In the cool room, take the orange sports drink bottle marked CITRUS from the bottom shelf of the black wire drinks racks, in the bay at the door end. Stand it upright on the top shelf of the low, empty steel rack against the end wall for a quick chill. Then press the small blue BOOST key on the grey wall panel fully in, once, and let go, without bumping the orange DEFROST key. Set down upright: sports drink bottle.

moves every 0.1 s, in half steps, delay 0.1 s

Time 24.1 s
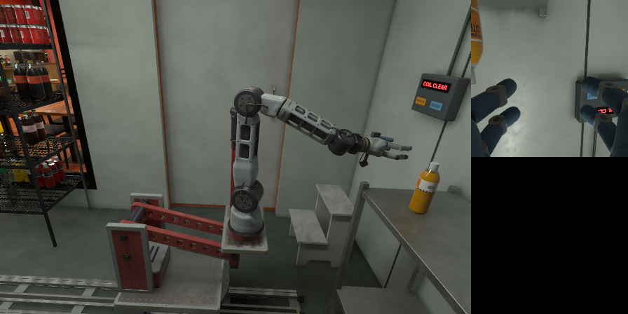C523 R666579491598511518481500598072t518456646i518544646m482545646r482456646e517544502

R535462592501504490500
R539466593503504490500
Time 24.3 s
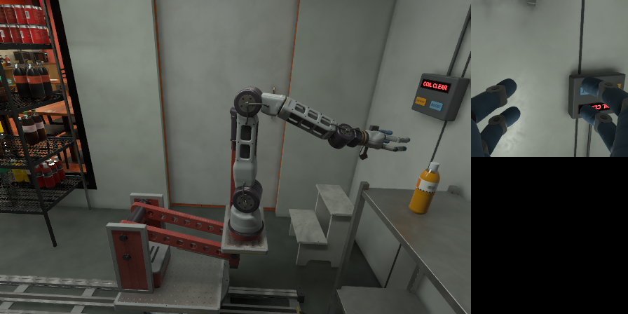C523 R670575501598507517483501599072t518456646i518544646m482545646r482456646e518544501

R544470592503502490500
R546470591503502490500
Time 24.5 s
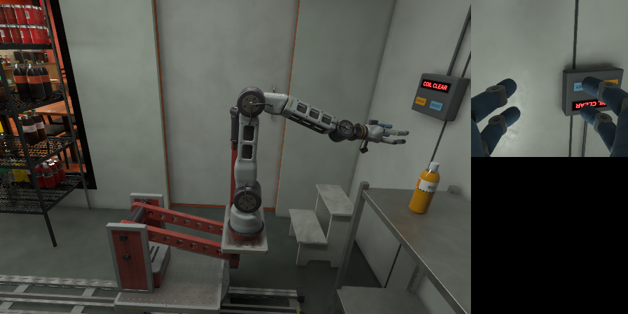C523 R674572509599505516484501599072t518456646i518544646m482545646r482456646e521544500

R548474590503502490500
R552476591501502490500
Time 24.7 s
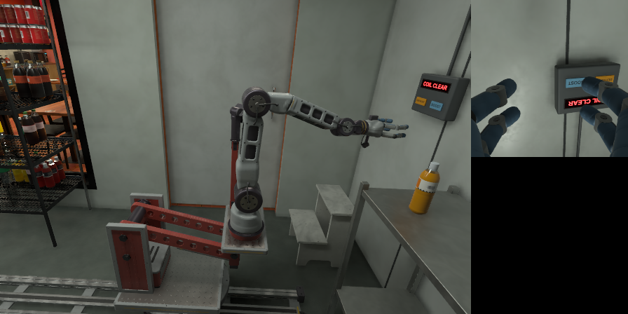C523 R679569519599501515485500599072t518456646i518544646m482545646r482456646e526544501

R555478589501502490500
R555478587503502490500
